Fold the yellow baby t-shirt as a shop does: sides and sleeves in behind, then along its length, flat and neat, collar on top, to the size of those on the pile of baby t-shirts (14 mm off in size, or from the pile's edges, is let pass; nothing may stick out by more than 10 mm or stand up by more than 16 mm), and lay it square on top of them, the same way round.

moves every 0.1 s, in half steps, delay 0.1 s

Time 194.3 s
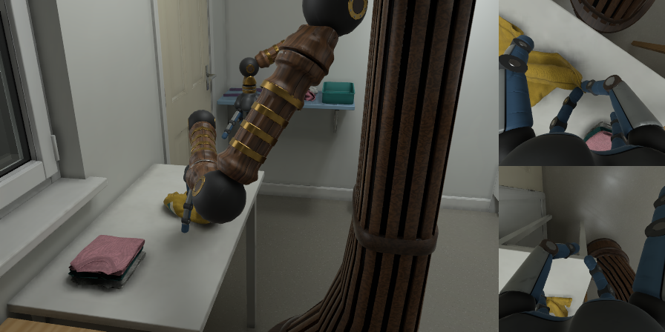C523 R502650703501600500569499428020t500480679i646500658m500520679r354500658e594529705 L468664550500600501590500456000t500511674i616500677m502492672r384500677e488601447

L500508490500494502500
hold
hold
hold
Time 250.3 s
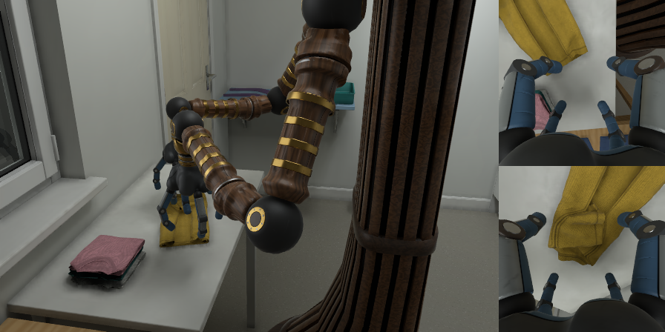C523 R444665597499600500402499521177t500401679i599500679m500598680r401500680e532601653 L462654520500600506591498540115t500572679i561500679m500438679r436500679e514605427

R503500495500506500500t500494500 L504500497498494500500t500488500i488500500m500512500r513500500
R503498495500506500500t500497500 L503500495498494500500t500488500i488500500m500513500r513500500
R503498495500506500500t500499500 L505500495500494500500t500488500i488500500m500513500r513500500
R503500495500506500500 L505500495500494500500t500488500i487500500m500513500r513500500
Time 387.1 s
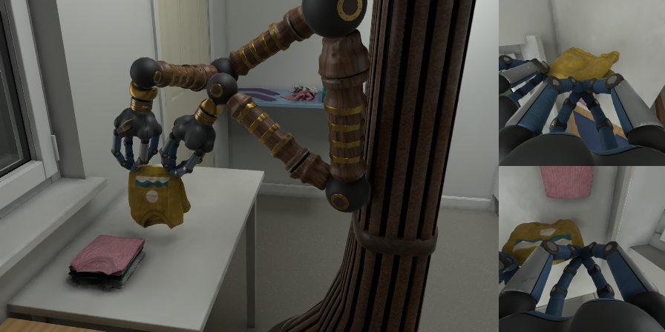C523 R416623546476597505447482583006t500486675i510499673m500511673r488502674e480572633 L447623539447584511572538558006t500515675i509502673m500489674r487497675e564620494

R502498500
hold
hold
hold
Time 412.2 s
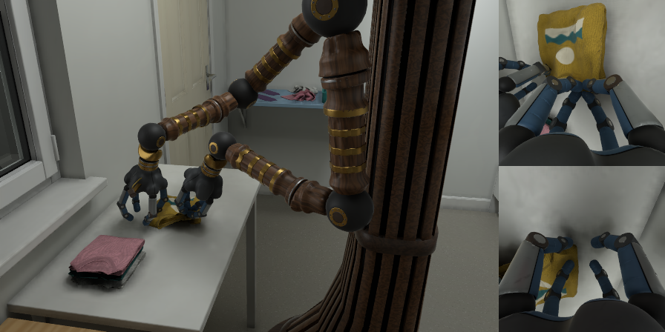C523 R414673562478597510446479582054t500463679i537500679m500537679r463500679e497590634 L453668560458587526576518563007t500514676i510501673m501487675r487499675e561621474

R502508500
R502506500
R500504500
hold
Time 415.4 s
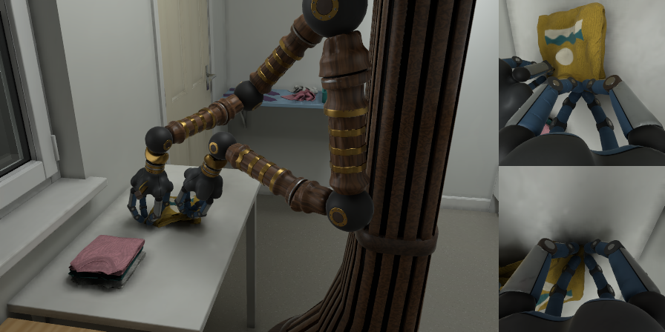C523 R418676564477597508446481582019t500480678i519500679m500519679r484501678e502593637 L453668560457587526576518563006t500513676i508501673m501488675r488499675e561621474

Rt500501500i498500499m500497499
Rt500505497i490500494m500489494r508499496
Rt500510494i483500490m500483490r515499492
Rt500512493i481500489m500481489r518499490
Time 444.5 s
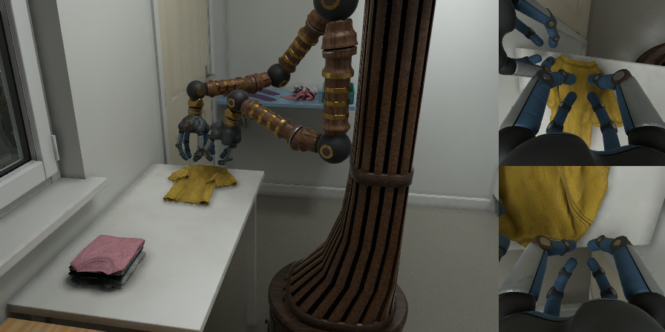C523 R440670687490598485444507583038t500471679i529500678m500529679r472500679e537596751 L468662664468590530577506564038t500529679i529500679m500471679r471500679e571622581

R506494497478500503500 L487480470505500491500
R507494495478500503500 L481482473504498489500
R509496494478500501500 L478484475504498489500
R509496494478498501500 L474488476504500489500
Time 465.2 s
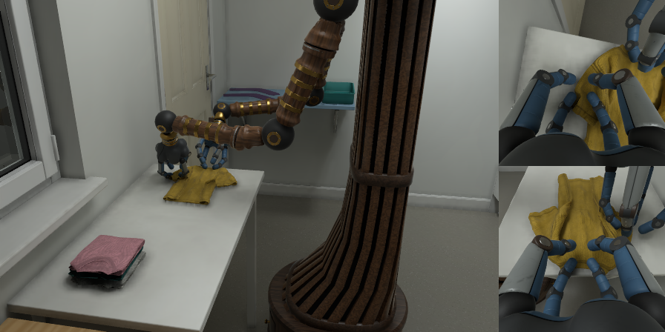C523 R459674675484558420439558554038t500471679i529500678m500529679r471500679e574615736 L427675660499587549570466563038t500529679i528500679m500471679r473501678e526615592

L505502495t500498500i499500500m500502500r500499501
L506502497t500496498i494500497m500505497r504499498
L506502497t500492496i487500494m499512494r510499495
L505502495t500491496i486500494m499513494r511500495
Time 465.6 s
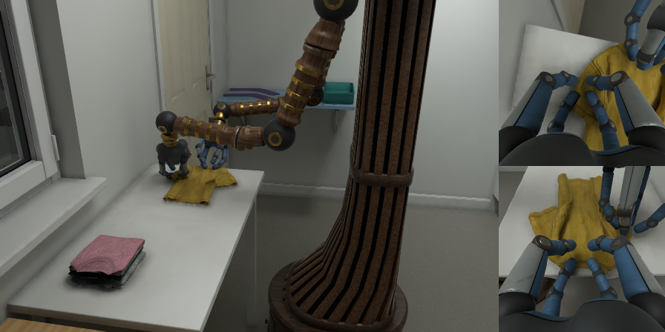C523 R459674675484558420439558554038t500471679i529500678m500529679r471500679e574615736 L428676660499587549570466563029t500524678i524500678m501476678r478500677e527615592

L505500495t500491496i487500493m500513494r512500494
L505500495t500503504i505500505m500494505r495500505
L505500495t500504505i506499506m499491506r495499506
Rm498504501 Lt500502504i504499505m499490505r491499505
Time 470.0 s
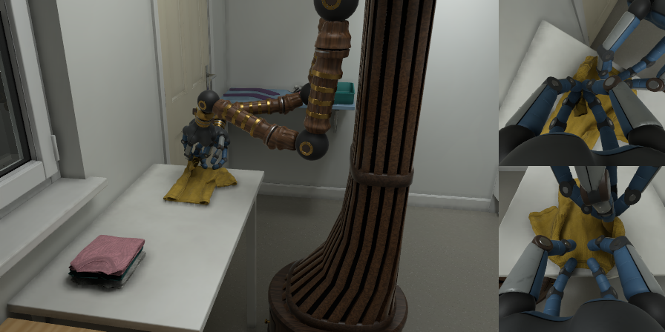C523 R460674675484558420439558554038t500471679i529500678m500529679r472500679e574615736 L446660661471589536546480587006t500513676i511499675m502487675r489502675e555622586

L526516498498490502500
L524514498500490502500i488501493
R502506500 L522514497500492502500
L520516497500492502500
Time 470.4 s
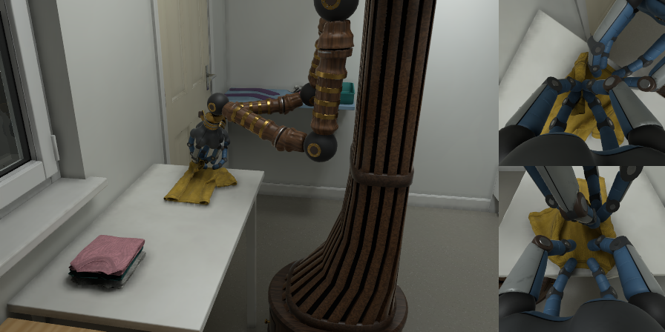C523 R459674675484558420439558554038t500471679i529500678m500529679r471500679e574615736 L451664661467589532539482590006t500513676i511499675m502487675r489502675e561622584

L518518497500492500500
L516518498500492500500
Rm496504501 L514518498500494500500
L510512496500496500500
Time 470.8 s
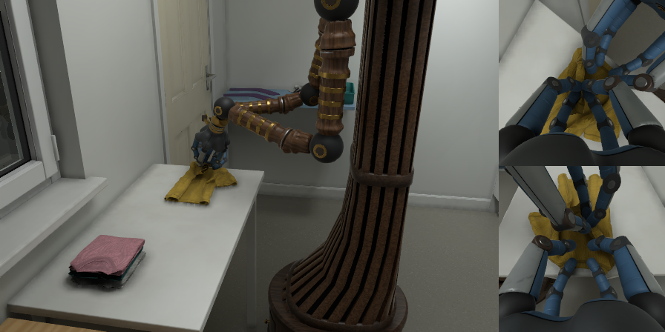C523 R459674675484558420439558554038t500471679i529500678m500529679r471500679e573615736 L455667660465589530534482592006t500513676i511499675m502487675r489502675e565622582

hold
hold
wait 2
Rr493504503 L506500497502500500500
Rm497504501 L509504494504502497500
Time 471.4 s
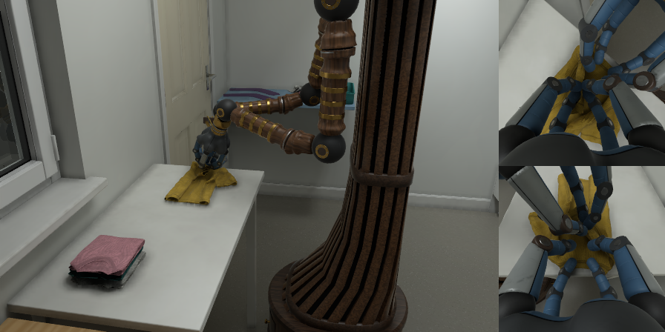C523 R459674675484558420439558554037t500471679i529500678m500529679r471500679e573615736 L456669660464589530532482593006t500513676i511499675m502487675r489502675e567622582

L509506493
L507506493504502499500
L507506493504502497500
L507506493504502497500
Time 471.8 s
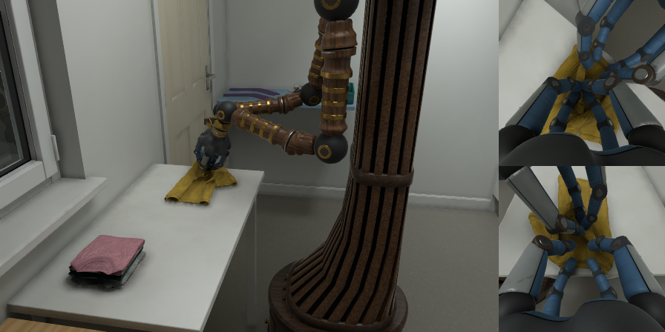C523 R459674675484558420439558554037t500471679i529500678m500528679r471500679e573615737 L458670659466588532533479592006t500513676i511499675m502487675r489502675e569622581

L507506493504502497500
Rm497505502r494504502 L507506493504502497500
L505506495504502497500
L503506495
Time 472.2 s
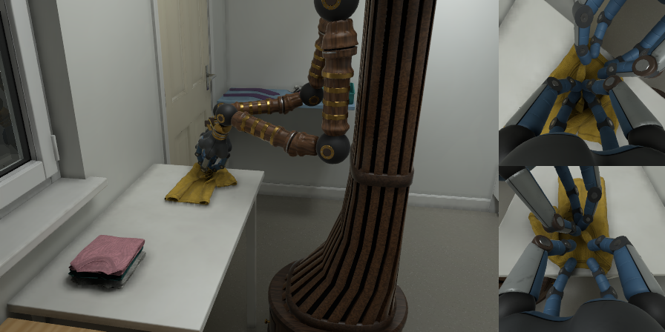C523 R459674675484558420439558554037t500471679i529500678m500528679r471500679e573615737 L459672658468588535534476591006t500513676i511499675m502487675r489502675e570622580

Rr494504501 L504504497502502500500
hold
hold
Rm497505501r493505502
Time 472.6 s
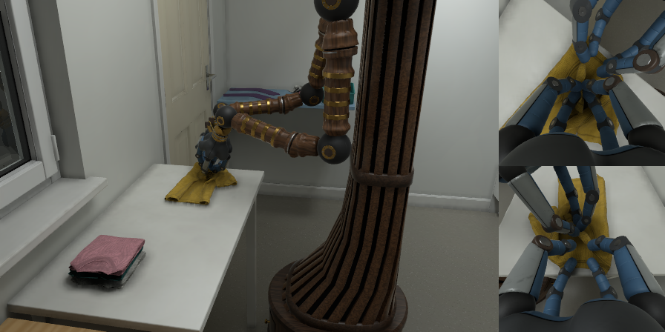C523 R459674675484558420439558554038t500471679i529500678m500529679r472500679e573615737 L460673658469588537535474590006t500513676i511499675m502487675r489502675e571622580

hold
R502504500
R502496502500498500500
R503486506
R501480508m498503501
R499476506498498498500m501499500r499500500 L502498498
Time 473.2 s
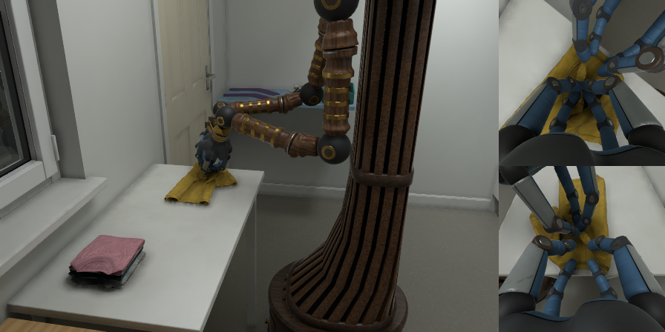C523 R459672676484558420438558554041t500471679i529500678m498532680r467503680e573615737 L459673658469588537535474590006t500513676i511499675m502487675r489502675e571622580

R497474505498496498500m502496499r504497499
R492472503498496498500m503496499r505496498
R488472504497496496500r505497499
R484476502497494496500
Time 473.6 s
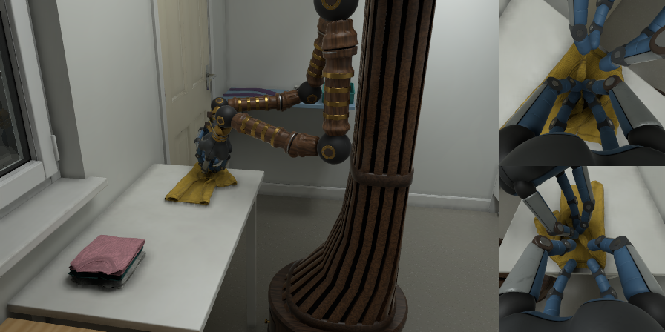C523 R458667677487557419438559552039t500471679i529500678m499530679r468502680e571613740 L460673658469588537535474590006t500513676i511499675m502487675r489502675e571622579

R482482501495492497500
R480484499495492497500
R477488494493494497500
R476492490493494497500
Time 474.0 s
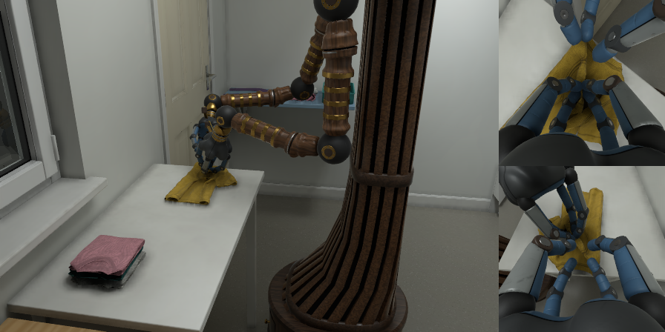C523 R454663678493555417437563547038t500471679i529500678m500529679r471500679e562609745 L459673658469588537535474590006t500513676i511499675m502487675r489502675e571622579

R482498487495492497500
R488502488500494498500
R492510489500496498500
R494516491500498498500
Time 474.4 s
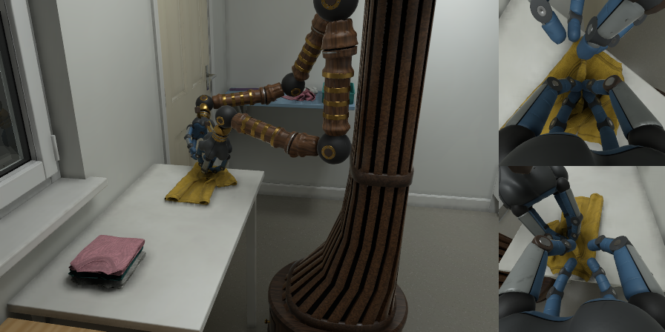C523 R450662676499552415437566541038t500471679i529500678m500529679r471500679e553606746 L459673658469588537535474590006t500513676i511499675m502487675r489502675e571622579

R497522494
R499524496
R500524498e488496500
R500522498
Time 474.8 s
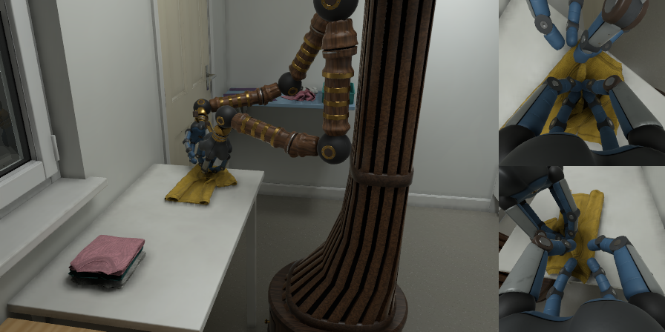C523 R449667675501552415437567540038t500471679i529500678m500529679r471500679e549605745 L460673658469588537535474590006t500513676i511499675m502487675r489502675e571622579

R500518500
R502516498
R500514498
R500512498
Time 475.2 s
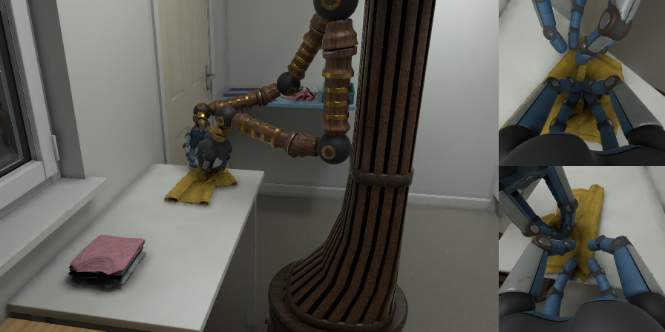C523 R448672675501552415437567540038t500471679i529500678m500529679r471500679e548605745 L460673658469588537535474590006t500513676i511499675m502487675r489502675e571622579

R502506500
hold
Rm498504501
Rm497504502
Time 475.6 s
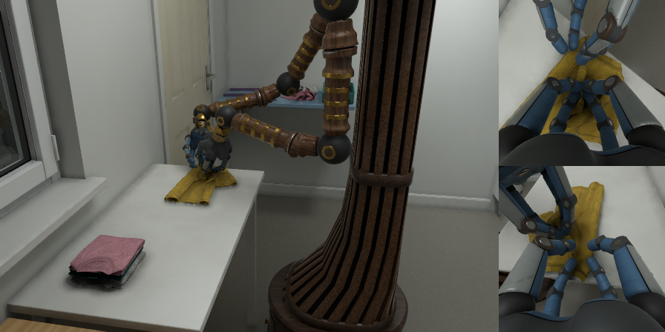C523 R448673675500552415437566540035t500471679i529500678m502526678r471500679e547605744 L460673658469588537535474590006t500513676i511499675m502487675r489502675e571622579

Rm497505502
Rm496505502
Rm496506502
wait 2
R502492500500498498500m496507502
R502484502499496496500
R502480502499496496500
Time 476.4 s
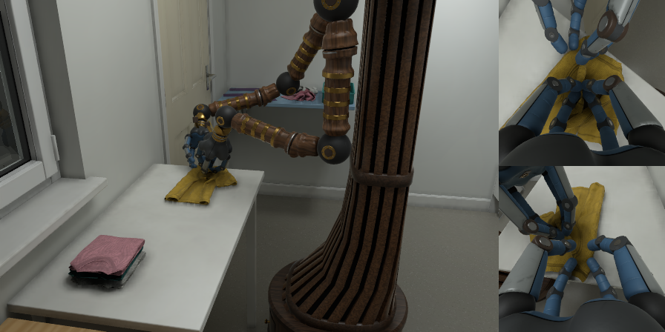C523 R448672675501552415437566540039t500471679i529500678m499530679r471500679e547605745 L460673658469588537535474590006t500513676i511499675m502487675r489502675e571622579

R504480499500496498500m501499500
R506482499500496498500m502497499
R510484496500496498500m502496499
R511488494498496498500
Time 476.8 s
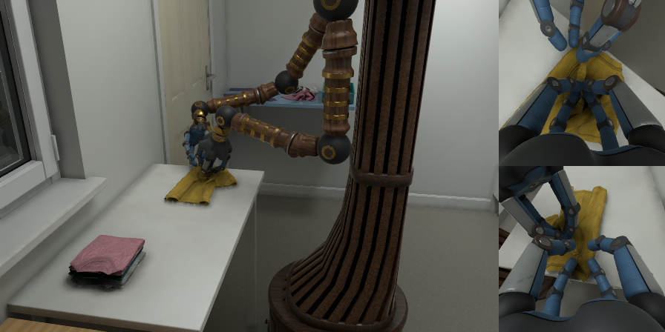C523 R449668675505552415437568538040t500471679i529500678m499531680r471500679e546603746 L460673658469588537535474590006t500513676i511499675m502487675r489502675e571622579

R513492494498496498500
R511496494500496498500 L500500500
R511502494500496498500
R509508493500498498500 L498498500
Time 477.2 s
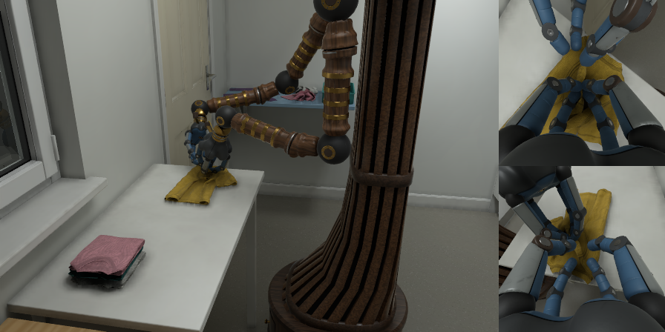C523 R451667674508551415437569535038t500471679i529500678m500529679r471500679e546603746 L459673658469588537535474590006t500513676i511499675m502487675r489502675e571622579

R505512493 L496498501
R501512494 L496498501
R499510496 L496500501
R498508498 L496500501
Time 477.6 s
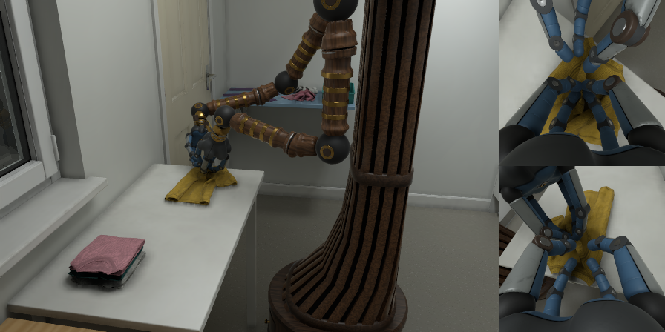C523 R452670673509551414437569535038t500471679i529500678m500529679r471500679e545604745 L458673658469588537535474590006t500513676i511499675m502487675r489502675e570622580

R496504501 L496498501
R494502501 L496498501
R490500502 L496500501
R490500502 L498500500
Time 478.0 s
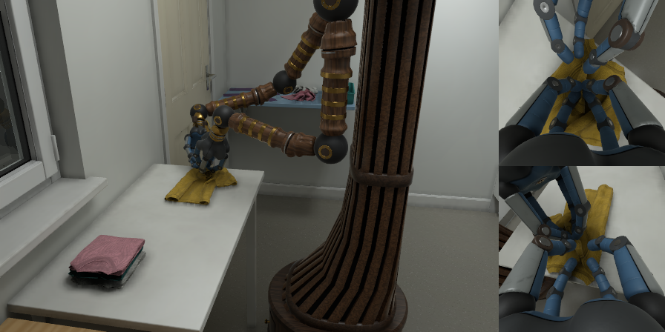C523 R450671674509551414437569535037t500471679i529500678m500528679r471500679e543603744 L457673659469588537535474590006t500513676i511499675m502487675r489502675e569622580

R490500500 L498498500
R492500499
R494500501m500501500
R498504500
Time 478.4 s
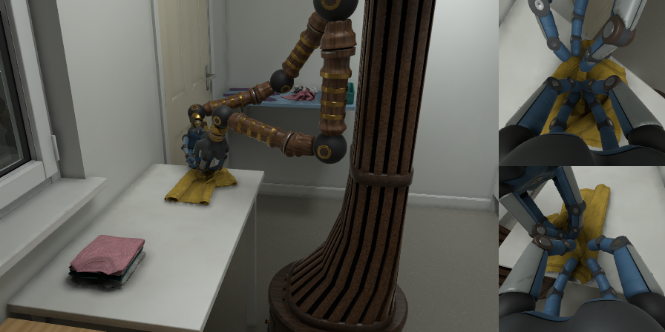C523 R448672674509551415437569535037t500471679i529500678m500528679r471500679e540602744 L456673659469588537535474590006t500513676i511499675m502487675r489502675e568622581

R500506498
R500506498
R500506498
hold
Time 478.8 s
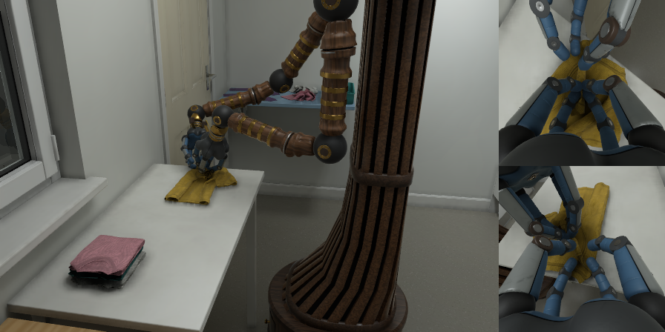C523 R447673674509551415437569535034t500471679i529500678m501525678r471500679e539601744 L457673659469588537535474590006t500513676i511499675m502487675r489502675e568622581

Rm499505502
Rm499507503
Rm498508503
hold
Rm498509503
R502504498500498498500m498510503
Rm498511504e486490502
hold
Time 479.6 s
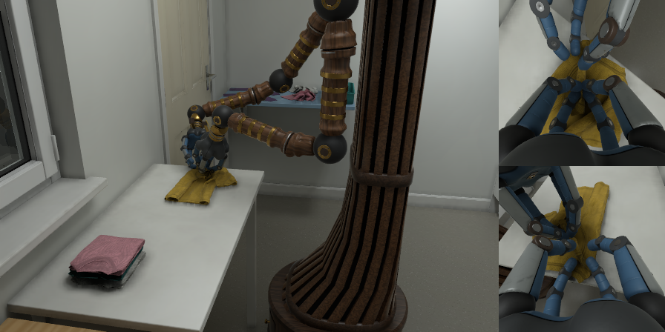C523 R447673674509552415437569535033t500471679i529500678m501524677r471500679e538601744 L457673659469588537535474590006t500513676i511499675m502487675r489502675e568622581

Rm497513504
Rm497513504 L500498498500500498500
Rm497514504 L500498498505500491500t500496498i493501496m498507496r507498497
Rm497514504 L498496500510500484500t500503501i503501501m498498501r497498501
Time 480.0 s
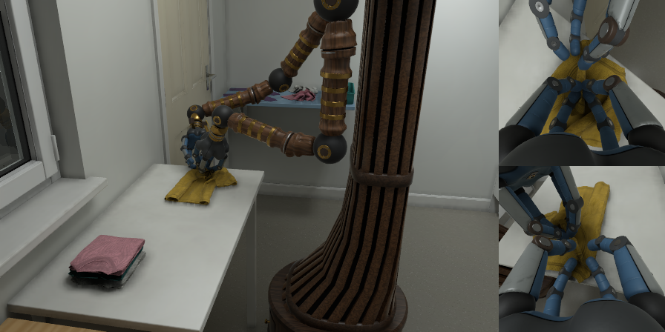C523 R447673674509552415437569535034t500471679i529500678m501525678r471500679e538600744 L457673659470588537535474590006t500513676i511499675m502487675r489502675e567623581

Rm497515505 L498494500513500480500t500510502i512501503m498490503r489498503
R502506498m497516505 L498496500512500476500t500508503i510500504m498492504r490498504
L496496501512500476500t500510502i513500503m499489503r488499503
Rm496517505 L496494501514500475500i507500501m500493501
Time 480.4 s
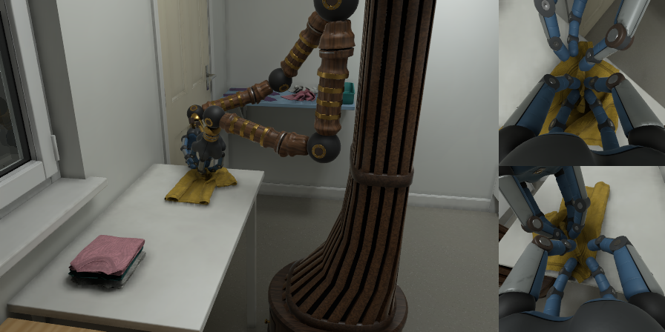C523 R447673674509552415437569535034t500471679i529500678m501525678r471500679e538600744 L457672660482588544530462588021t500521678i519500678m500480678r481500678e562622583

L496494501514500475500m500496500r496500500
Rm496518505 L496496499512500476500t500501500
Rm496519505 L500496500511500478500
L506498501509500482500
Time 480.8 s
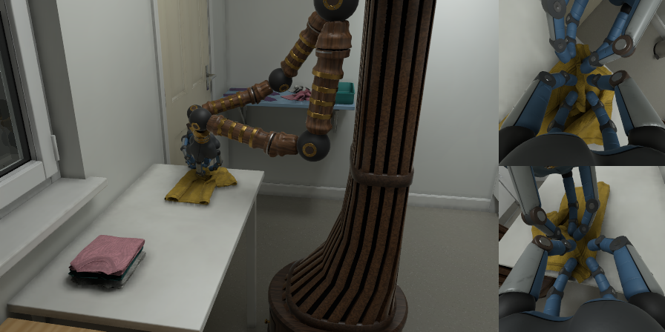C523 R447673674509552415437569535034t500471679i529500678m500525678r471500679e538600744 L456671660498585553522449583033t500526679i526500679m500474679r474500679e554622585

Rm496520505 L509498505508500487500
L511498506508500487500
R502506498m496521505 L513500506506502489500
L513500506505502491500
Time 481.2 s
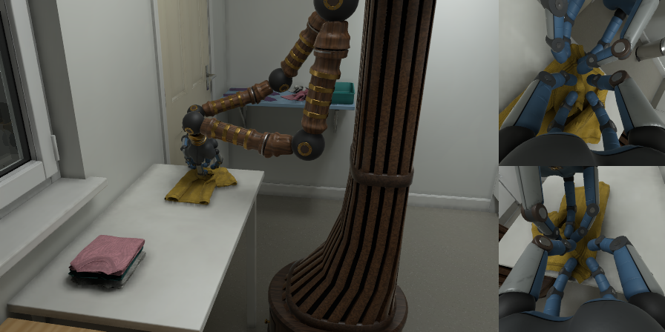C523 R447673674509552415437569535035t500471679i529500678m500526678r471500679e538600744 L458671662508581558515441580033t500527679i526500679m500474679r474500679e550621586

Rm496522506 L513502508503500493500
L513504508
L511506504502500498500
Rm496523506 L507508503
